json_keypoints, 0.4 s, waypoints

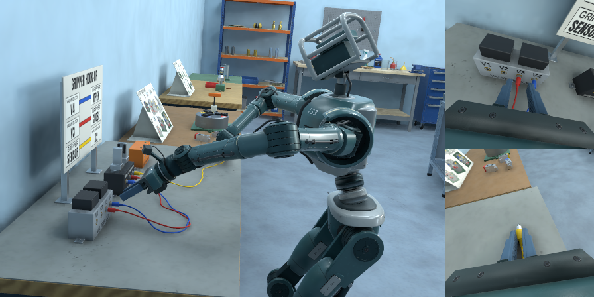R 403 -468 15, 0 -81 -58, -100 0 0, 12. L 673 322 99, 81 -1 -59, -1 -100 1, 31. Base. Camera 387 1661 608, 1 -97 -25, -100 -3 7
{"right": {"points": [403.6, -370.6, 85.4, 419.0, -468.0, 15.2, 387.2, -467.9, 15.3]}, "left": {"points": [576.2, 323.1, 169.4, 673.1, 296.3, 99.1, 673.7, 346.9, 98.8]}, "base": [0.0, 0.0, 0.000]}

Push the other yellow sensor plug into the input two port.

{"right": {"points": [418.1, -353.6, 141.6, 449.4, -445.9, 70.8, 429.7, -450.4, 71.0]}, "left": {"points": [576.7, 322.6, 169.3, 673.6, 295.9, 98.9, 674.1, 346.4, 98.6]}}
